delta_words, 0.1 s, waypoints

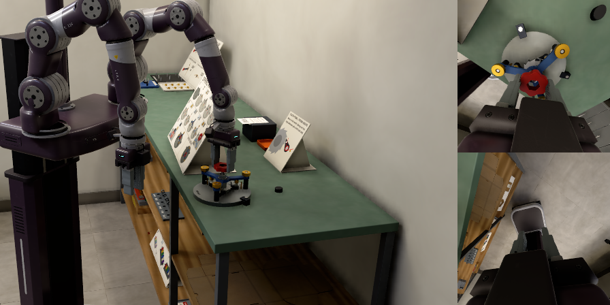R -237 637 1454, 0 100 1, -49 1 -87, 34. L 9 655 1694, 1 100 0, 77 -1 -64, 52. Base. Camera 756, 1 34 94, 100 -4 0

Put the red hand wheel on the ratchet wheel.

R right 0 tipaway 0 L left 1 down 6 near 2 tipaway 0 close 10 B500500500
